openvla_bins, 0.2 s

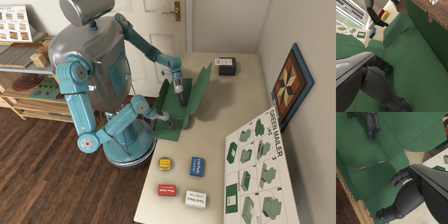R -37 75 974, -5 67 74, 99 -8 15, 75, tips 15 2 124, 21 92 125, 4 92 125. L 81 -89 1147, 24 62 75, -11 -75 66, 92, tips 16 7 124, 21 -101 125, 4 -99 125. Base. Camera 1561, -10 -66 -74

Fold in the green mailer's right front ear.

115 123 148 129 146 160 198 128 128 128 128 128 128 128 128 128 128 128 128 128 128 128 203 128 128 128 128 128 128 128 128 128 128 128 128
